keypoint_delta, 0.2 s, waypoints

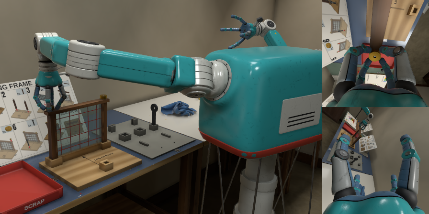R 336 148 1691, -89 7 -46, -46 -7 88, 126, tips 0 -73 123, 72 0 123, 0 72 123, -72 0 123. L -361 371 1154, 0 100 0, 98 0 17, 29, tips 0 21 123, 21 0 123, 0 -21 123, -21 0 123. Base. Camera 599, 1 30 95, 100 -4 0

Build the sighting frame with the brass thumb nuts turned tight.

R501500500 L500500501493500526507500474t500500500i501500500m500499500r499500500 B499500500
